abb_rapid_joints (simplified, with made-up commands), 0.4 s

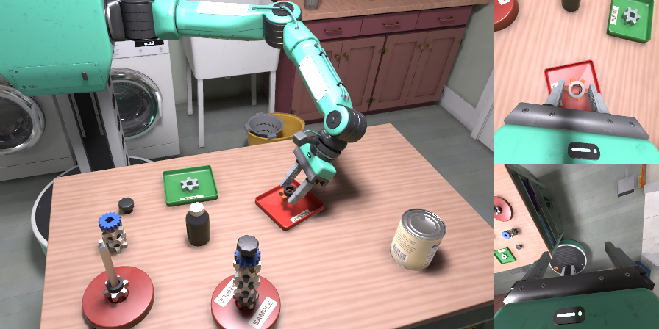R joints 138 29 -124 70 -50 99 -149, 636 -257 410, 0 0 -100, 0 -100 0, 110. L joints 99 71 -115 67 132 -80 82, 577 567 54, 4 -53 -85, -100 -9 0, 48. Torso joints 467. Base. Camera 1256 330 737, -75 14 -65, 17 98 2
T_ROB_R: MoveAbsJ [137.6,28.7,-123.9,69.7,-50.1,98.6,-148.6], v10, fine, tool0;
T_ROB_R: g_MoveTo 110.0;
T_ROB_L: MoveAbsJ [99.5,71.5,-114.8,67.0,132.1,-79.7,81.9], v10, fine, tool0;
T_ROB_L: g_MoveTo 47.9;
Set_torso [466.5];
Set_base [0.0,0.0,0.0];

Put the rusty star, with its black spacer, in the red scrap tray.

T_ROB_L: MoveAbsJ [97.9,71.3,-114.6,66.5,132.5,-78.7,80.9], v40, fine, tool0;
T_ROB_L: g_MoveTo 38.0;
Set_base [0.1,-0.1,0.0];
